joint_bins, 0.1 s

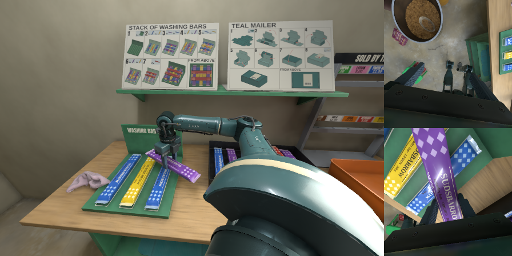R joints 72 73 -70 104 -94 94 31, 426 -391 109, 0 0 -100, -3 -100 0, 47. L joints 144 42 -119 94 -52 98 -136, 423 228 361, 0 0 -100, 0 -100 0, 110. Torso joints 349. Base. Head -55 26. Camera 82 -75 508, 52 -74 -44, -82 -57 0

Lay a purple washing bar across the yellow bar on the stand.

132 116 126 111 125 130 106 85 128 128 128 128 128 128 128 255 128 128 128 128 128 128
